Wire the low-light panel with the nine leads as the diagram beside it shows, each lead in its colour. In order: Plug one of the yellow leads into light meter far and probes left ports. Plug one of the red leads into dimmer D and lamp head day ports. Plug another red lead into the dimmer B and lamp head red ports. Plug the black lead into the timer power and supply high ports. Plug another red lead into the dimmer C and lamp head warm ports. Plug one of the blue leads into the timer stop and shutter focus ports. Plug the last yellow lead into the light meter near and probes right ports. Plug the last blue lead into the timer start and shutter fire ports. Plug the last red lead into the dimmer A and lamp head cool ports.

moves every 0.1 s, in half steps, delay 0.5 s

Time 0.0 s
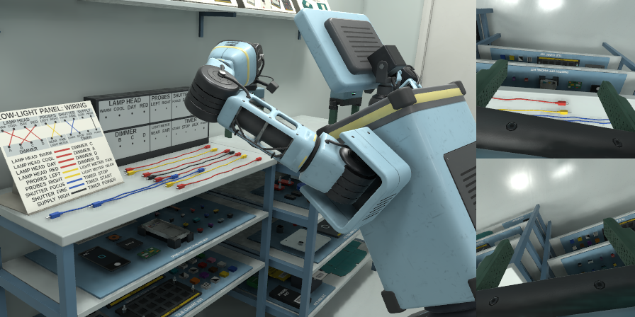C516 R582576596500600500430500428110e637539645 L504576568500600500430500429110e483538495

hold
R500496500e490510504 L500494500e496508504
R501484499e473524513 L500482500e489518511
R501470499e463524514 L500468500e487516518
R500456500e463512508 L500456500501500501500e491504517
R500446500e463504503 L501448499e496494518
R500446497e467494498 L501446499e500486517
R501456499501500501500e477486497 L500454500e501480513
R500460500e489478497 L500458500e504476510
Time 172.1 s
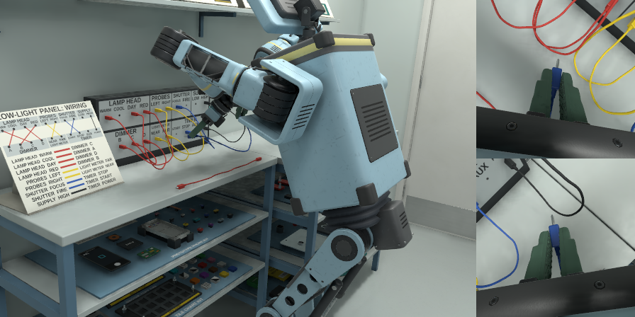C516 R502585695476579556592500540011e564508713 L462593640435575511517501599011e452518582

R482472543501472502500 L515488593500532503500
R477480536501478502500 L494506574497522507500
R470486530500484500500 L473524554494514509500
R463490524500488500500 L455540540493508510500
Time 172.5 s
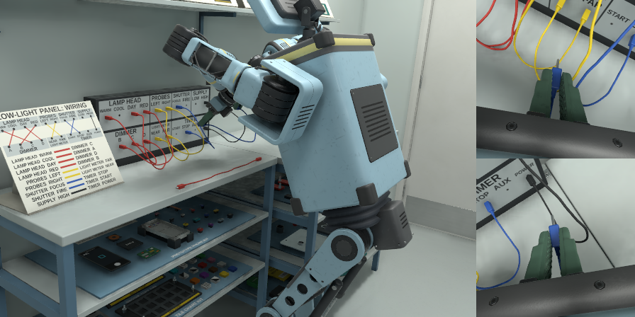C516 R499578705463579549580500560011e580513720 L469587664440575528543500590011e459517591

R460494519500490500500 L444550528492502513500
R460494517500490500500 L440554524492500516500e516532525
R460494517500492500500 L440552524492500516500e517536527
R464494519500492500500 L445548523492500516500
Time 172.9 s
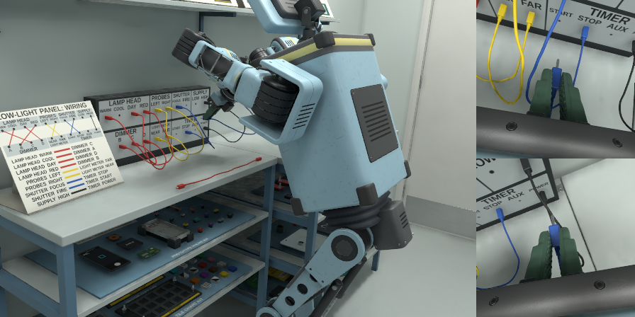C516 R494573713455579542568500573011e587515722 L469588681442573536558506581011e464521598

R466496517500492500500 L450548519492500513500e510554520
R474492512501494502500 L462532515494500509500e504544509
R485500506 L476524508495500506500e501536504
R494500502 L488512501498500504500
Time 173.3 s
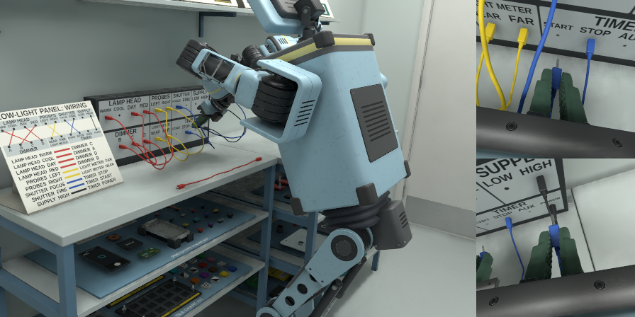C516 R485572718452579539563500578011e582516721 L457599688435569533558517580011e467529604

R498498501
hold
L500502500
hold
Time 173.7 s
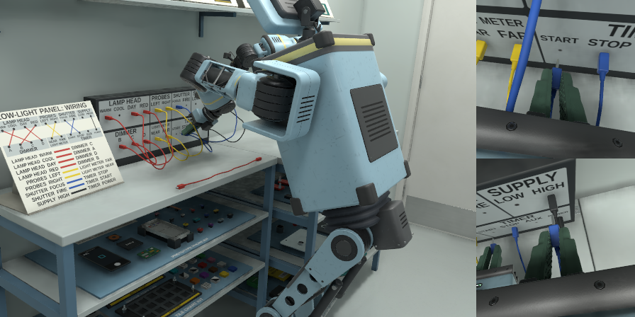C516 R479571720450579537559500581011e579516721 L448607692430565529557526578011e468539607

hold
hold
L501502502
hold
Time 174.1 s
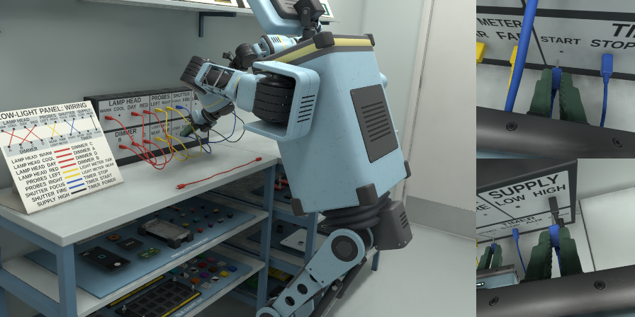C516 R479571721450579537559500581011e579516721 L448607691430565530557526578011e468539607

L500500500
hold
R500500500
hold
L498500501
L495500504
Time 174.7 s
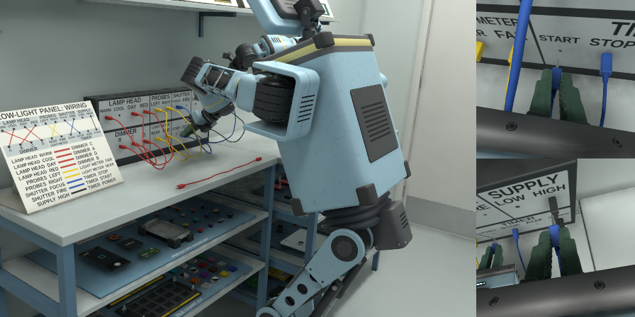C516 R479571721450579537559500580011e579516721 L448607692430565530557526578011e468540607

L495500506
L493498507
L490498507
L490500507
L492500506
L492500506
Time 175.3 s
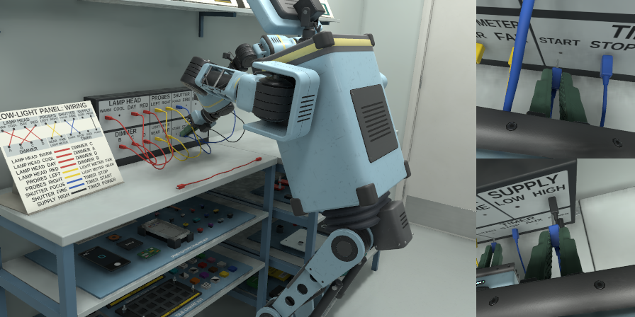C516 R479571721450579537559500580011e579516721 L447607692430565529557526578011e469540607

L490500507
L489498508
L487498509
L485498511
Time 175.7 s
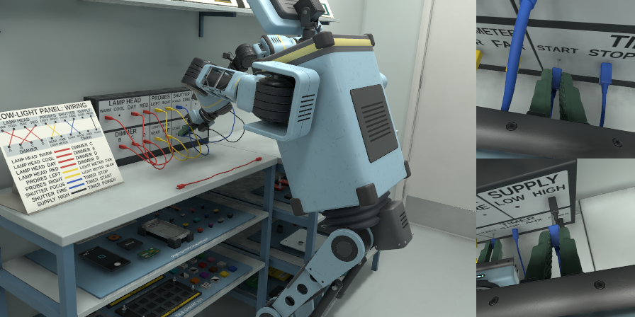C516 R479571721450579537559500580011e579516721 L445607694430565529557526578011e469541608

L483498510
L481498511
L478498514502502503500
L479498515
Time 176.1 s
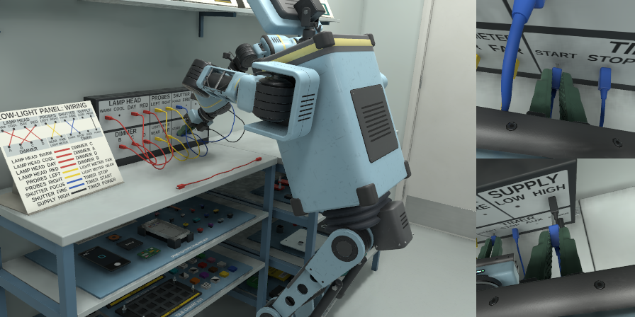C516 R479571721450579537559500580011e579516721 L444607695430566529557526578011e470542608

L477498516e503516500
R498504504 L474498519e500520500
L497502502501502502500e496492498
hold
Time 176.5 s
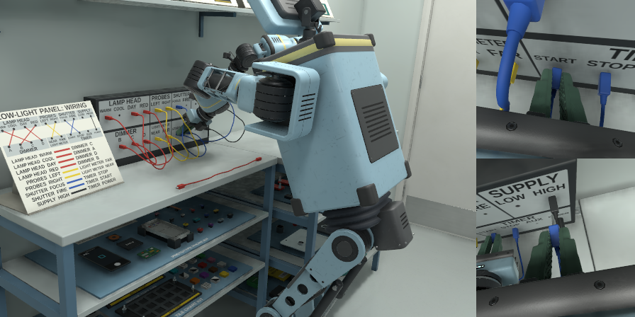C516 R479571720450578537559500580011e579516721 L443607696431566529557526578011e470543609

R497500502
hold
hold
hold
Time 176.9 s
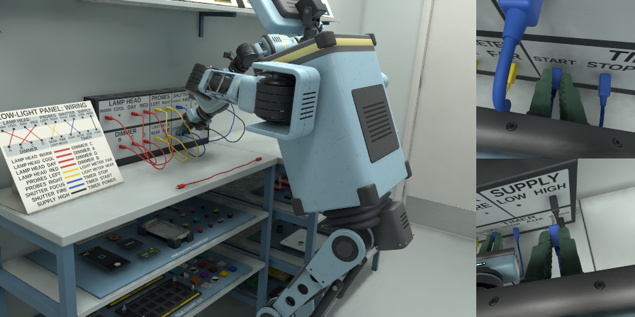C516 R479571720450579537559500580011e579516721 L443607696431566528557526578011e470544609

L497500502503502500500
L498498501
L498498501501500502500
hold
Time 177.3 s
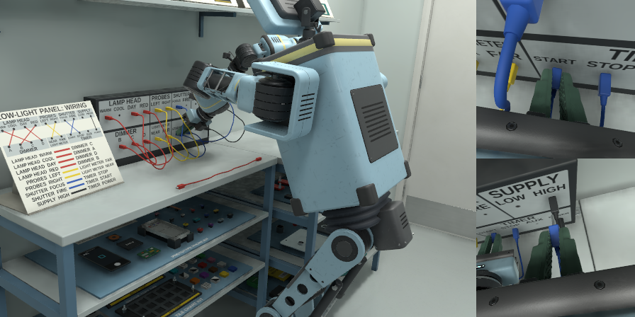C516 R479571720450579537559500580011e579516721 L443607696430566529557526578011e470543609

hold
hold
L498498501501500502510
hold
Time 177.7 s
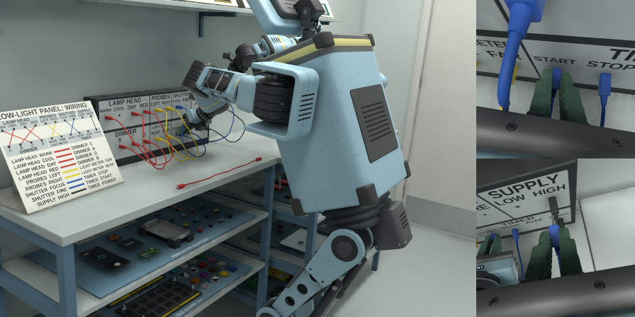C516 R479571721450579537559500580011e579516721 L443607696430565529557526578011e470543608

hold
hold
L506498498
L514490495
L523478491
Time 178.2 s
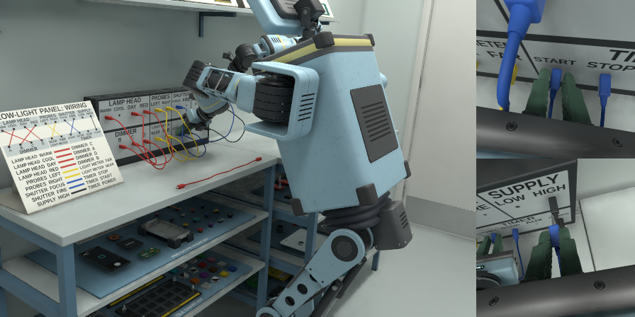C516 R479571721450579537559500580011e579516721 L443607696430565530557526578021e470543608

L534466485
L543460481
L547456480
L549454479
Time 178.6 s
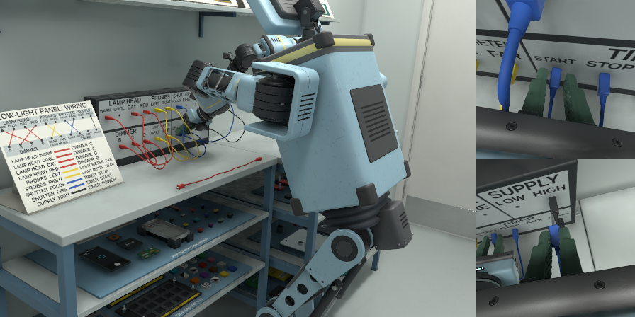C516 R479571721450579537559500580011e579516721 L444606695430565530557526578021e470542608

L551454478e506454495
R495502494 L541460465500494500500e503456490
R488504479 L530468449502488499500
R472508458 L511478427506480498500
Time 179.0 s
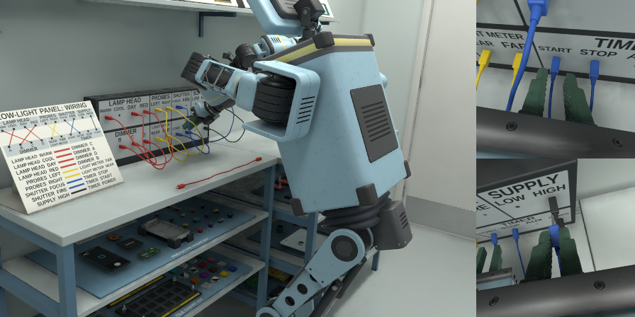C516 R479571721450579537559500580011e579516721 L453597692430564530557526578021e468534606

R457514435 L495490405509470499500
R448516424 L486496392509464499500
R445518424500498500500e425494468 L482498387509462499500
R449518443e436496470 L485500387509462499500e465488456
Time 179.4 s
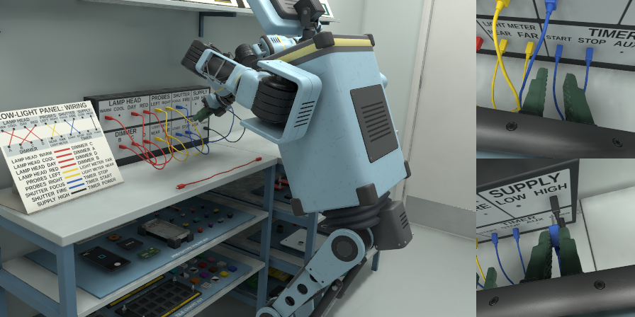C516 R478571719450578537559500580011e577516720 L462588684429564528554525581021e468525604

R457518472e471500487 L486500386509462499500e475474456
R465516496 L486498386509462499500e481462454
R470518510 L486500386509462499500e490454455
R478512514 L486498386509462499500e486460451
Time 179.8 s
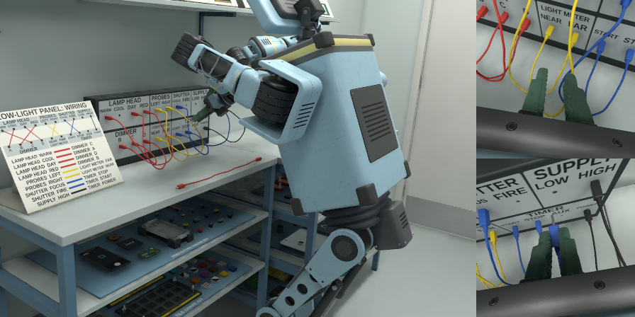C516 R467575704450579537559500581011e562515715 L460586661424563514533518593021e460522595

R487508509 L488500385509462499500e484468447
R494504505 L488502385509462499500e487466445
L487500391510464497500e486476441
L491500405508468497500
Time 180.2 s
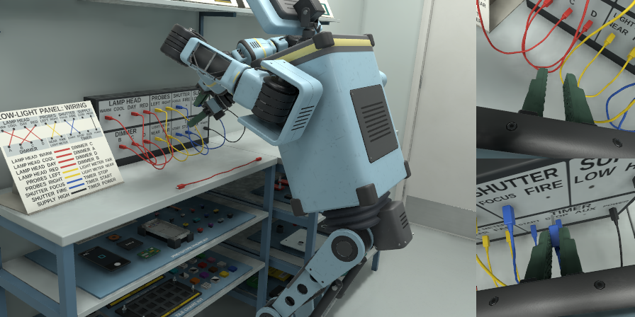C516 R458579701450579536559500581011e554516711 L457586636423564498506510599021e456514585

L494502430504476499500
L497502458502484499500
R501500502 L498500484
hold
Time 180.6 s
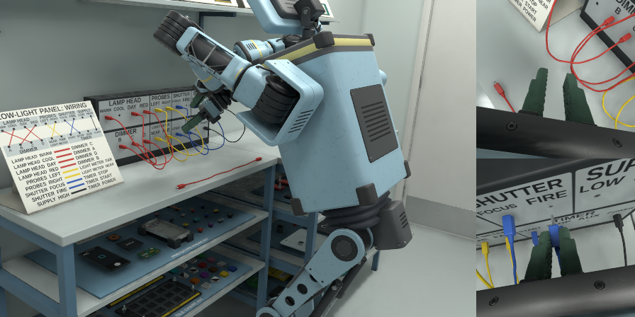C516 R457580702450579536559500581011e552518711 L455586612426565483480502598021e453507572

L500500500
hold
hold
hold
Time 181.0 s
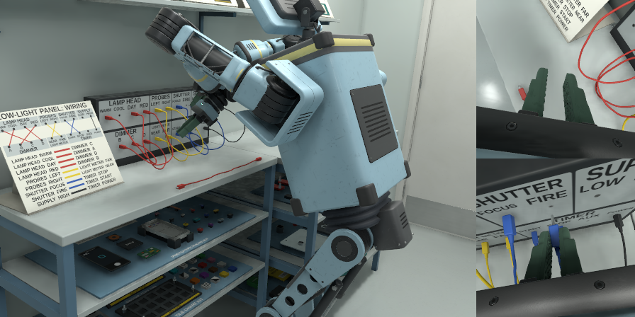C516 R457580702450579536559500581011e553518711 L454586601429566476468500595021e450507565

R499500498 L499500498
hold
L499500498
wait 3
R497500502
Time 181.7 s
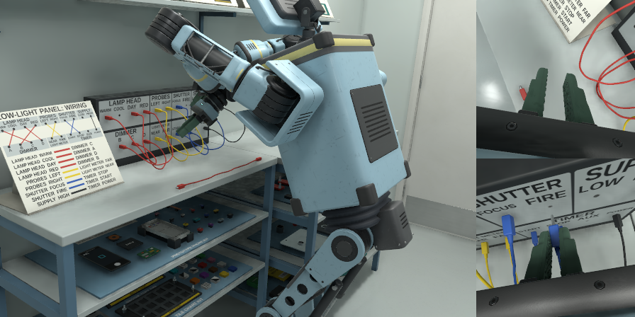C516 R457580702450579536559500581011e552518711 L454586601429566475468501595021e450507565

R494500505
R493500507
R493502507
R492502506
R492500506
R490498507
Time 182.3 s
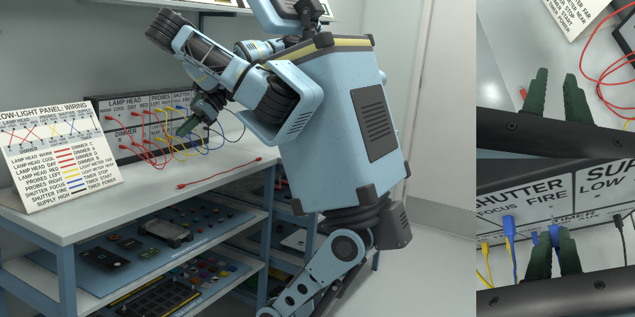C516 R456580703450579536559500581011e552518711 L453586601429566475468501595021e450507565

R490500507
R490498507
R489498508
R487500512
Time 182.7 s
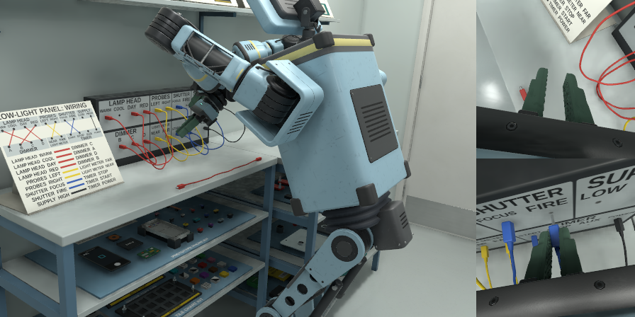C516 R454580704450579536559500581011e551519711 L453586601429566475468501595021e450507565

R488500511
R485500513
R482500516
R480500517
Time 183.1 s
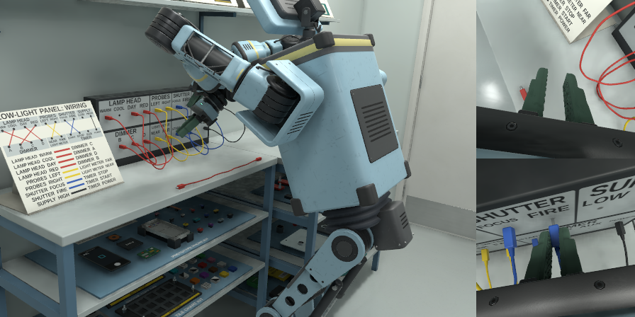C516 R453580705451579536559500581011e550519710 L454586601429566475468501595021e450507565

R482500516
R479500518
R475500520
R495504504501500502500
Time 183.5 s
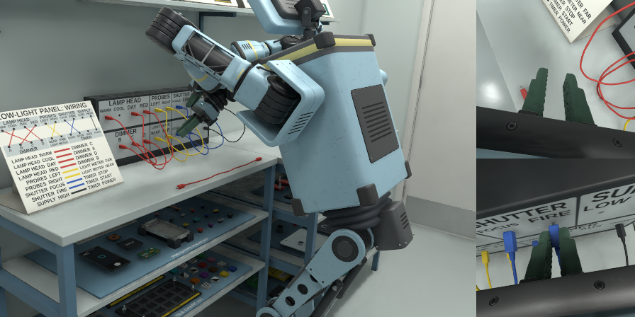C516 R452580706451580536559500581011e549520710 L454585601429566476468501595021e450507565

R495502504
hold
hold
hold
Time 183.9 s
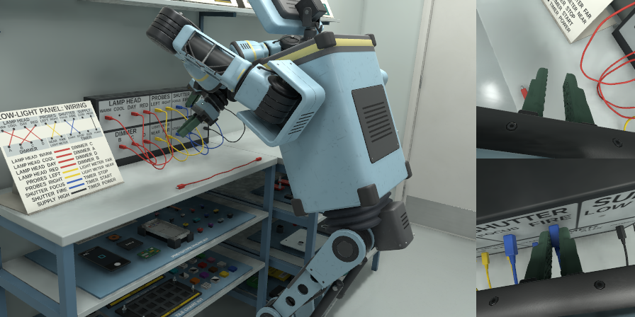C516 R451580706452580535559500581011e548520709 L454585601429566476468500595021e450507565

hold
R494500502501500504500
R496500501
hold
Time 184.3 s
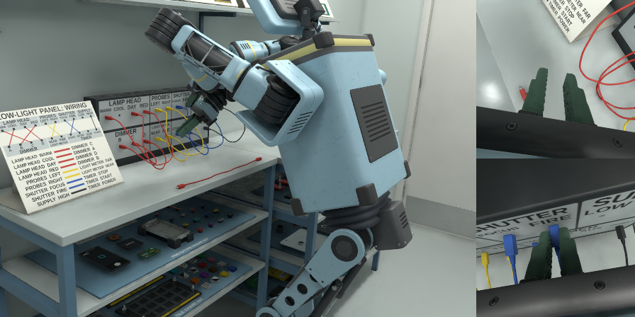C516 R451580706452580536559499581011e549520710 L454586601429566475468501595021e450507565

R496500501501500502500
hold
hold
R500500500500500500500
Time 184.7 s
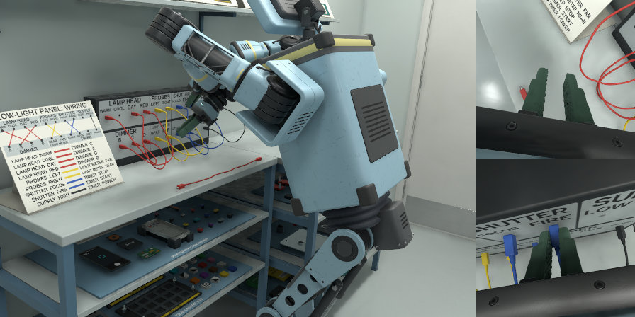C516 R451580706451579536559500581011e549520710 L454586601429566475468501595021e450507565

hold
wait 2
R498500501500500500510
hold
hold
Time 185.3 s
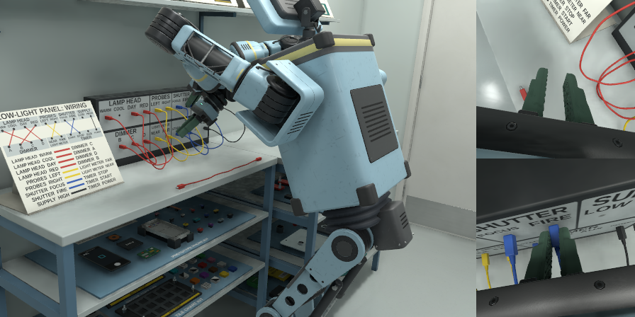C516 R451580706451579536559500581011e549520710 L453586601429566475468501595021e450507565

hold
R503498498 L500504497500498500515
R506490495 L501514494500492500500
R513478491501500502500 L499526488500484500500
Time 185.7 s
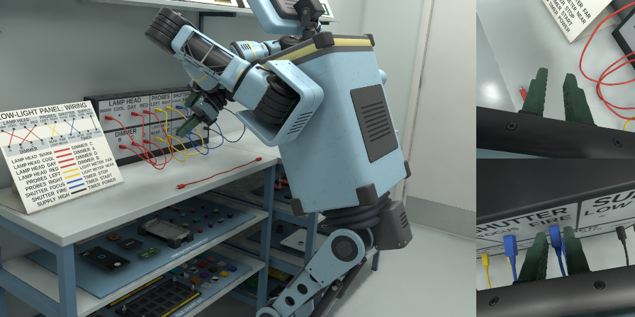C516 R451580706451579536559500581021e549520710 L453586601429566475468501595021e450507565

R523466484501502502500 L499542481500476500500
R535466480500506500515 L502556476500470500500
R547480476500514500500 L503564473502468499500
R554500476501524502500 L506568474502470499500
R561520475501532502500e504484495 L511570475500478500500
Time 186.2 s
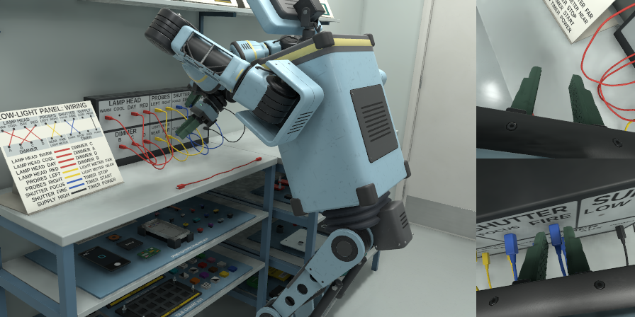C516 R452579705451579536559500581021e551519710 L454588600431566472464501593036e449510566

R567532476503536500500e496486491 L516566481500488500500
R568536475503538500500e487494489 L517554485
R568538475503538500500e482500489 L513540491
R568536475502538499500 L506522495
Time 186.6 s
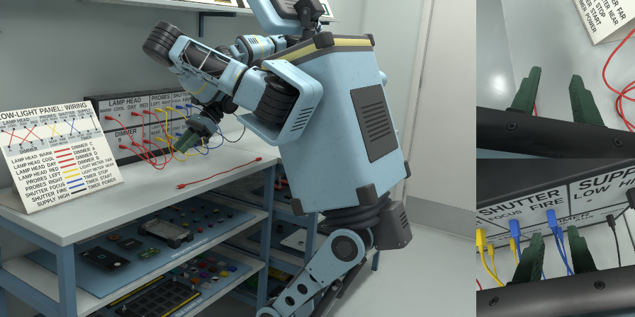C516 R460573701452578539563500578036e554515711 L454599596437567460446500584036e447517569

R570538474502538499500 L503510498
R570538474503538500500
R570538474503538500500
R570536474503538500500e472514486
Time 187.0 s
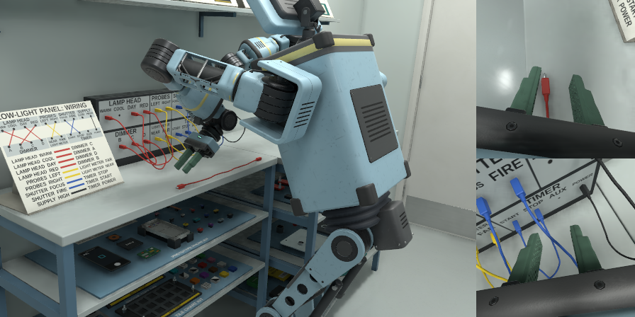C516 R476580695465577554583500555036e553512709 L457614591442567453437500578036e445530574

R572538473502538499500e472514486
R570536471502540499500
R570536471501540502500
R570538471501538502500e475512483
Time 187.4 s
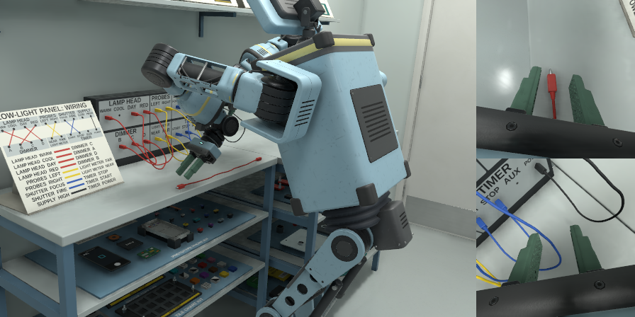C516 R492588690481575563596499529036e548515707 L458616590442567453437500578036e445531575

R564540473503538500500e471502474 Le502496503
R555546477503538500500e470518482
R540552483500534500500
R521560492499530498500
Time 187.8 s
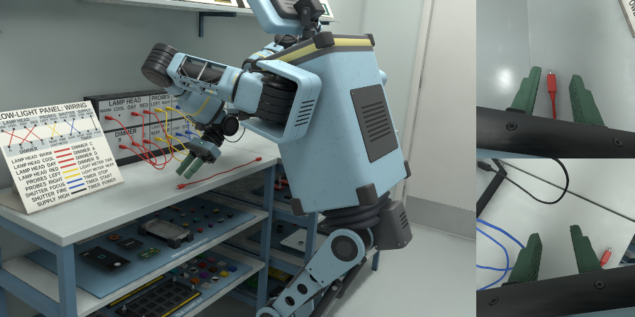C516 R507596684500574567600499500036e542520704 L458616590442567453437500578036e445531575

R508556497500526500500
R502540499500516500500
R500520500500508500500 L500500500
R500508500
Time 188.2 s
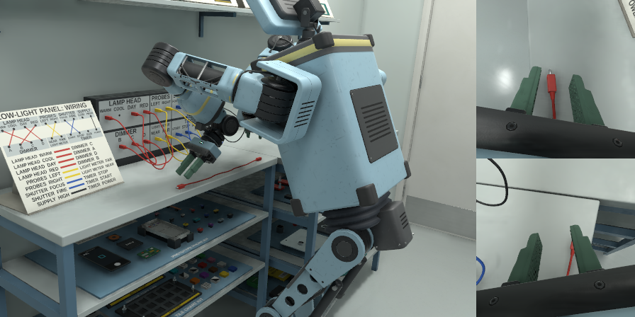C516 R521605678519573566596501472036e536524700 L458616590442567453437500578036e445530575

hold
hold
R502508503498500501491 L499508498500500500493
R503516508 L499516498
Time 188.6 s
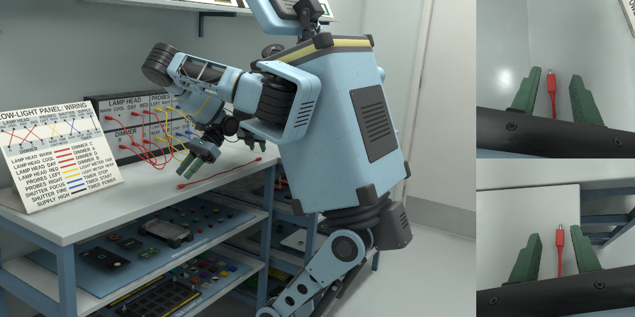C516 R523615678530572562590500457036e533532700 L458616590442567453437500578036e445530575

R504524509 L497524500
R503528508 L496528498
R504528505 L499528498
R503524500497500500500 L500524500
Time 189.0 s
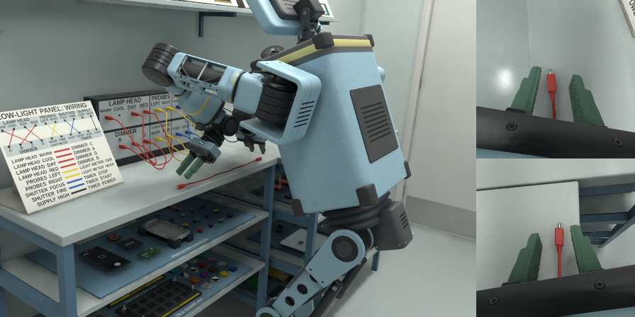C516 R522616678530573562590500456035e534532700 L458616590442567453437500578033e445531575

R500514500 L500514500
R500506500500500500500 L500508500
R500504500
R500502500
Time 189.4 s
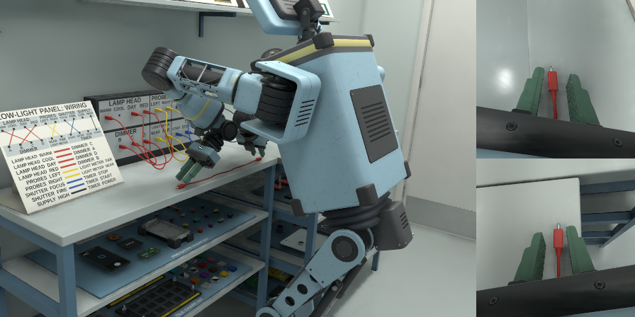C516 R523621679530573561590500456027e533536701 L457622590442567453437500578029e445535576

hold
R500502500500500500473
hold
hold
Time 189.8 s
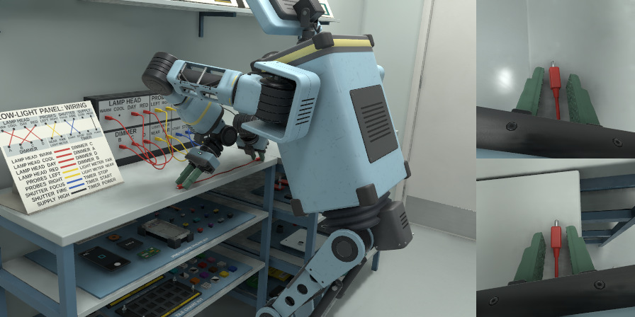C516 R524624679530573561590500456027e533538701 L457624590442567453437500578029e445537577

L500502500500500500500
L500502500500500500471
hold
hold
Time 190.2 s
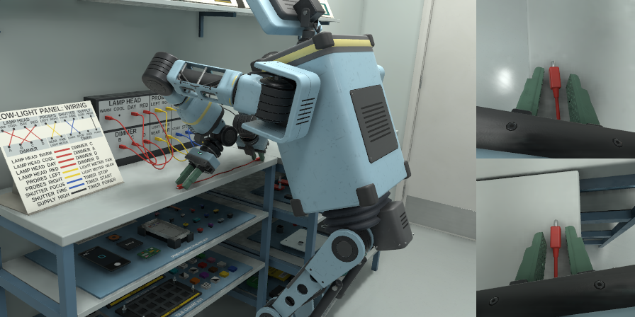C516 R524624679530573561590500456012e533538701 L457624590442567453437500578029e445537577

hold
hold
hold
hold
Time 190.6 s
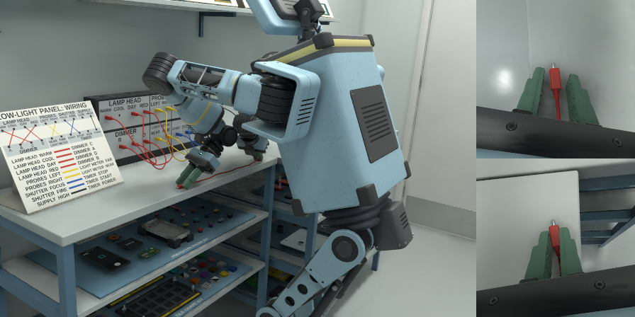C516 R524624679530573561590500456011e533538701 L457624590442567453437500578013e445537577

R498494501 L500494500
R496486501 L498486501500502500500
R489472495500494500500 L495472504502506499500
R480458490500488500500e496464488 L492462506502510499500
R464446484500478500500 L484456509502516496500
R450442482500470500500 L477454512503524493500
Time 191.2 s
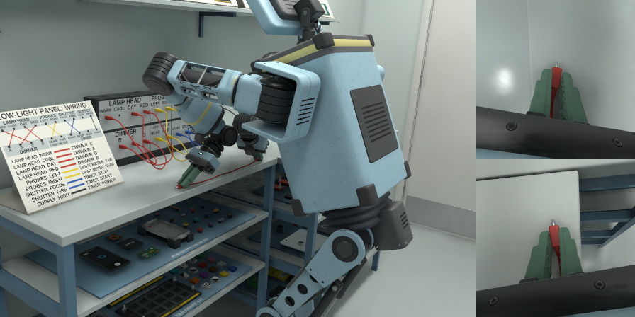C516 R524624679530573561590500456011e533537701 L457624590442567453437500578011e445536577

R443438480500464500500 L472452513504528492500
R442436478501462502500 L471450514505530494500e500446448
R438438476501462502500 L469452515504532495500e503444446
R434442474500464503500 L469456515504534495500e502458442
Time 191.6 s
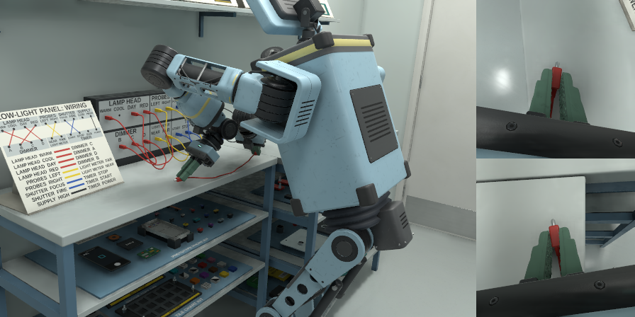C516 R519615678524574563594500465011e533530699 L455616591440568459444500583011e445529573

R434454471497466507500 L469464515501534494500e492484431
R424452466495466514500 L463460520503536498500e492492424
R424468464493466515500 L462476515500536497500e486518419
R421466463493468517500 L463474517500538500500e486528416
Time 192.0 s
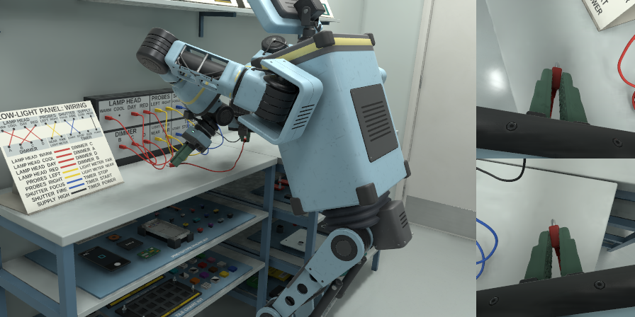C516 R505601673504574568600501493011e532520694 L448605595436573476464500593011e444517562

R420468462493468517500 L463474517501538502500e492528421
R422468460493468517500 L463474517501538502500e497526421
R422466460493468517500 L464474519500538500500e501524423
R422468460491468519500 L464476519500538500500
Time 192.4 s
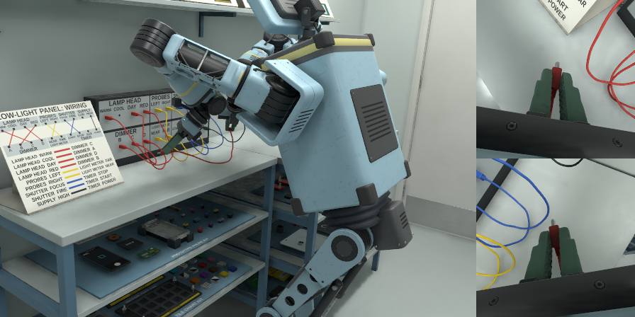C516 R490592666481575563598509518011e532515690 L441598598434575494491500600011e442516545

R423468459491468519500 L464476519501538502500
R422468460493468517500 L464476519501538502500e511514437
R425468461493470517500 L465478516500536500500e510526446
R428470466492472516500 L463484517498534501500
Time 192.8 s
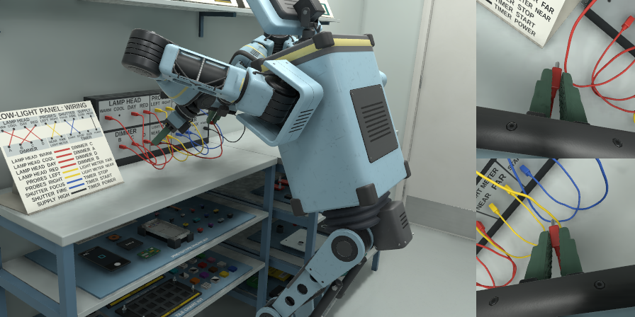C516 R472584657457574552589523540011e531512688 L433592602435575513520500598011e441522528

R436476480491476514500 L459498522496528505500
R445484496492480513500 L456514527496518508500
R454492509493486510500 L451534531493510510500
R459494518490490507500 L447546533491504514500
